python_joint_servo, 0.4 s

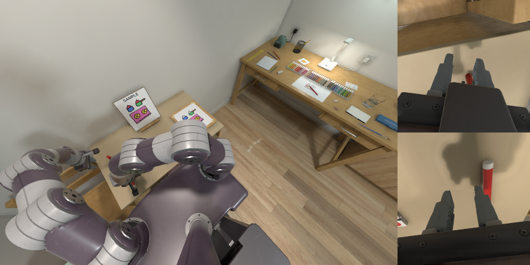R joints -55 33 67 50 -28 25 76, 346 138 61, 24 -1 -97, -7 100 -3, 34. L joints 11 56 31 56 -1 29 60, 571 290 74, 15 3 -99, 93 -33 13, 34. Torso joints 783. Base. Camera -8 -41 861, 36 -32 -87, -66 -75 0
right.servo_j([-0.956, 0.576, 1.176, 0.867, -0.493, 0.438, 1.323])
right.gripper.move(0.034)
left.servo_j([0.192, 0.979, 0.533, 0.971, -0.014, 0.506, 1.055])
left.gripper.move(0.034)
torso.move(0.783)
base.move(0.000, 0.000, 0.000)

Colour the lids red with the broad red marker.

right.servo_j([-1.036, 0.687, 1.119, 0.739, -0.531, 0.498, 1.446])
left.servo_j([0.190, 0.979, 0.533, 0.971, -0.015, 0.507, 1.057])
